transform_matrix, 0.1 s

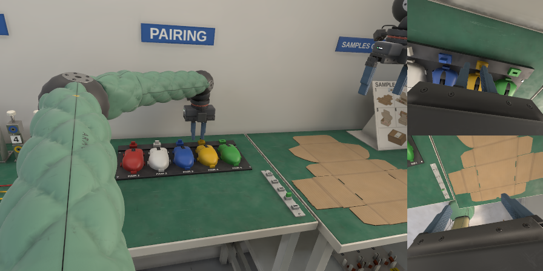R 644 -439 331, 0 0 -100, 0 -100 0, 110. L 973 -30 48, -1 -1 -100, -3 -100 1, 25. Base. Camera 123 217 494, 85 -27 -45, -27 -96 8
right matrix: 1.000 0.000 -0.002 0.644 0.000 -1.000 0.002 -0.439 -0.002 -0.002 -1.000 0.331; gripper: 0.110
left matrix: 0.999 -0.031 -0.013 0.973 -0.031 -0.999 -0.010 -0.030 -0.013 0.011 -1.000 0.048; gripper: 0.025
base: 0.000 0.000 0.000

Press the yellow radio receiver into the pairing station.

right matrix: 1.000 0.001 -0.003 0.645 0.001 -1.000 0.003 -0.439 -0.003 -0.003 -1.000 0.331
left matrix: 0.999 -0.031 -0.013 0.973 -0.031 -1.000 0.003 -0.030 -0.013 -0.003 -1.000 0.045
base: 0.000 0.000 -0.001
